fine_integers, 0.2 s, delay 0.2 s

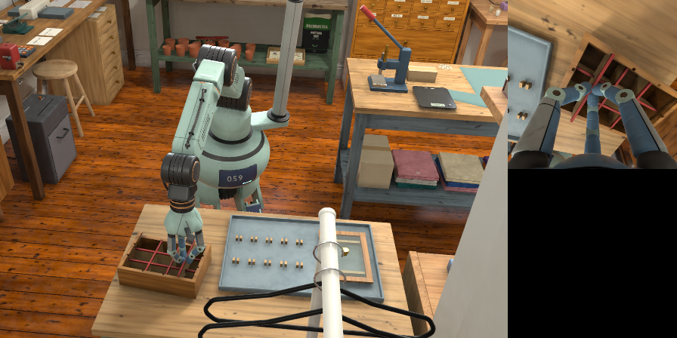R 554 -309 69, 14 -4 -99, -51 -86 -4, 0, tips 0 -10 146, 5 4 146, -6 4 145. Base. Camera 1487 -476 988, -77 29 -56, 33 94 3
55364,-30873,6893,30149,-8407,2365,0,0,-987,14608,466,424,14565,-576,443,14463,0,0,0

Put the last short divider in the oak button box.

55379,-30878,5856,30148,-8404,2375,1536,0,979,13381,-1661,-964,12739,1523,-860,12858,-1,12,0
